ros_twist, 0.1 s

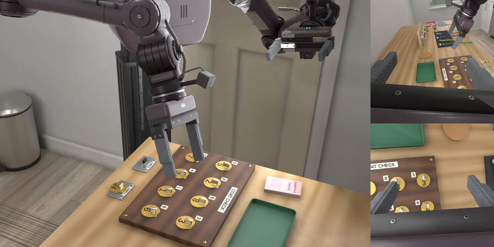R 635 -159 1006, 48 6 -87, 60 -75 28, 110. L 478 181 1111, 63 -78 -7, -77 -61 -20, 110. Base. Camera 1295 -441 1518, -79 34 -51, 39 92 1

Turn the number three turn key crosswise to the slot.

finished: true
